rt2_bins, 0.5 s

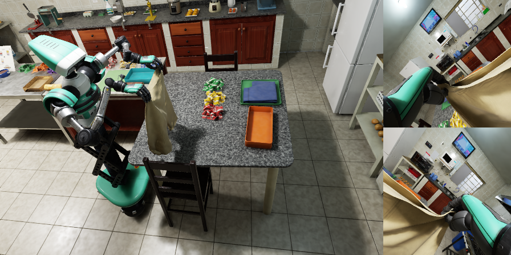R 542 -145 1290, 49 -7 -87, 87 4 49, 0, tips 14 54 119, 26 57 126, 2 57 126, -13 50 122, -28 52 109. L 541 149 1299, 51 8 -86, -86 4 -51, 0, tips 9 -52 119, 20 -53 124, 2 -62 128, -13 -50 122, -28 -52 109. Base. Camera 1069 -1245 2109, -19 71 -68, 98 14 -13

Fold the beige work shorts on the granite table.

0 128 128 128 128 128 128 255 128 128 128 128 128 128 128 128 128 128 128 128 128 128 128 128 128 128 128 128 128 255 128 128 128 128 128 128 128 128 128 128 128 128 128 128 128 128 128 128
